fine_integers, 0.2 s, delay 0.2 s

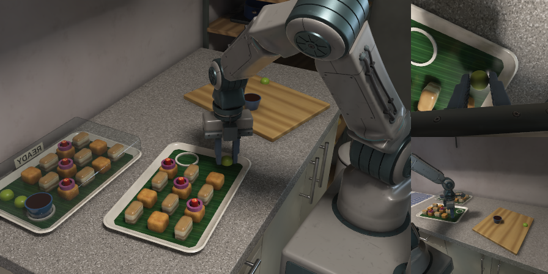R 398 61 41, 0 -1 -100, -75 -66 0, 28. Camera -81 850 682, 48 -70 -53, -82 -57 0
39768,6124,4080,28548,-12952,54,2838

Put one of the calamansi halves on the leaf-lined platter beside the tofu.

39818,6116,1970,28555,-12948,51,2678
